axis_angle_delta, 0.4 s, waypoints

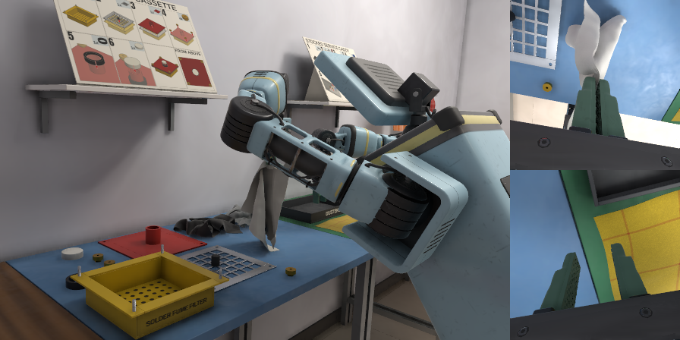R 544 -217 102, 0 -1 -100, 0 -100 1, 35. L 514 93 261, 0 0 -100, 1 -100 0, 2. Base. Camera -237 998 410, 66 -74 -15, -74 -67 4

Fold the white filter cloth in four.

right position: 0.0 0.0 0.0
left position: 0.0 -3.0 1.7; gripper: 0.0
base: 0.0 0.0 0.0
